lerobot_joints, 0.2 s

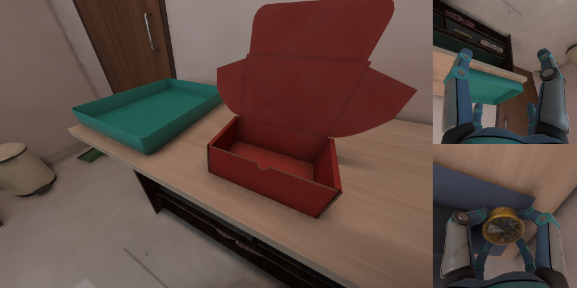R joints -14 66 38 51 52 -84 24, 132 -862 819, -3 -17 -98, 21 -96 16, 65, tips 0 -42 123, 38 0 123, 0 36 123, -38 0 123. L joints 33 51 -21 136 56 -101 -7, 409 240 950, 43 -17 -89, -30 90 -32, 126, tips 0 73 123, 73 0 123, 0 -73 123, -73 0 123. Torso joints 430. Base. Head -23 38. Camera 156 -34 1035, 73 -31 -61, -39 -92 0
{"right_j1.pos": -14.5, "right_j2.pos": 65.9, "right_j3.pos": 38.4, "right_j4.pos": 50.9, "right_j5.pos": 52.0, "right_j6.pos": -84.1, "right_j7.pos": 23.5, "right_grip.pos": 51, "right_thumb_x.pos": 0.0, "right_thumb_y.pos": -41.6, "right_thumb_z.pos": 122.9, "right_index_x.pos": 37.9, "right_index_y.pos": 0.0, "right_index_z.pos": 122.8, "right_middle_x.pos": 0.0, "right_middle_y.pos": 36.3, "right_middle_z.pos": 122.9, "right_ring_x.pos": -38.2, "right_ring_y.pos": 0.0, "right_ring_z.pos": 122.8, "left_j1.pos": 33.2, "left_j2.pos": 50.8, "left_j3.pos": -20.8, "left_j4.pos": 135.7, "left_j5.pos": 56.4, "left_j6.pos": -101.1, "left_j7.pos": -6.5, "left_grip.pos": 100, "left_thumb_x.pos": 0.0, "left_thumb_y.pos": 72.7, "left_thumb_z.pos": 123.1, "left_index_x.pos": 72.8, "left_index_y.pos": 0.0, "left_index_z.pos": 123.1, "left_middle_x.pos": 0.0, "left_middle_y.pos": -72.8, "left_middle_z.pos": 123.1, "left_ring_x.pos": -72.8, "left_ring_y.pos": 0.0, "left_ring_z.pos": 123.1, "t1.pos": 429.6, "forward.pos": 0.0, "left.pos": 0.0, "turn_left.pos": 0.0, "pan.pos": -23.2, "tilt.pos": 37.8}

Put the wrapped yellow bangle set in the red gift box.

{"right_j1.pos": -14.9, "right_j2.pos": 68.1, "right_j3.pos": 39.9, "right_j4.pos": 52.6, "right_j5.pos": 53.1, "right_j6.pos": -87.8, "right_j7.pos": 25.0, "right_grip.pos": 39, "right_thumb_x.pos": 0.0, "right_thumb_y.pos": -32.5, "right_thumb_z.pos": 120.9, "right_index_x.pos": 22.7, "right_index_y.pos": 0.0, "right_index_z.pos": 119.2, "right_middle_x.pos": 0.0, "right_middle_y.pos": 22.4, "right_middle_z.pos": 119.4, "right_ring_x.pos": -23.1, "right_ring_y.pos": 0.0, "right_ring_z.pos": 119.2, "left_j1.pos": 33.2, "left_j2.pos": 50.8, "left_j3.pos": -20.8, "left_j4.pos": 135.8, "left_j5.pos": 56.4, "left_j6.pos": -101.1, "left_j7.pos": -6.5, "left_grip.pos": 100, "left_thumb_x.pos": 0.0, "left_thumb_y.pos": 72.7, "left_thumb_z.pos": 123.1, "left_index_x.pos": 72.8, "left_index_y.pos": 0.0, "left_index_z.pos": 123.1, "left_middle_x.pos": 0.0, "left_middle_y.pos": -72.8, "left_middle_z.pos": 123.1, "left_ring_x.pos": -72.8, "left_ring_y.pos": 0.0, "left_ring_z.pos": 123.1, "t1.pos": 429.7, "forward.pos": 0.3, "left.pos": 0.0, "turn_left.pos": 0.0, "pan.pos": -23.2, "tilt.pos": 37.8}
